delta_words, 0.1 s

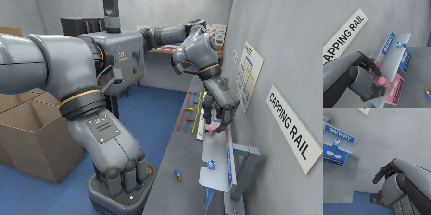R -58 267 189, -1 100 0, 74 1 -67, 13, tips 17 26 123, 25 67 125, 6 44 75, -13 40 67. L 168 290 398, 0 100 1, -61 0 79, 14, tips 16 -25 123, 25 -67 125, 6 -43 74, -13 -40 66. Base. Camera 1358, 2 51 86, 100 -3 0

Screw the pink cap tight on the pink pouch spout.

R right 0 open 1t500500500i500501500m500500500r500500500 L up 1 ccw 26 close 1t500500500i500500500m500500500r500500500 B500500500
